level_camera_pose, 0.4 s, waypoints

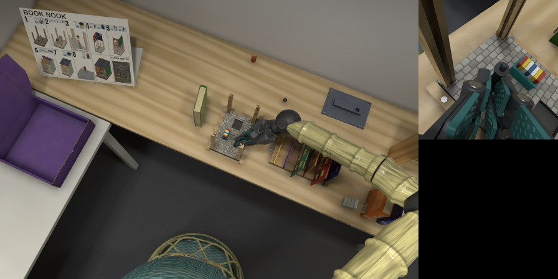R 130 1263 378, -61 79 -7, -11 0 99, 7. Base. Camera 1332, 0 96 29, 100 0 0
R533816344439579493489500599007 B500500500

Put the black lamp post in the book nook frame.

R532817344440580493487499599001
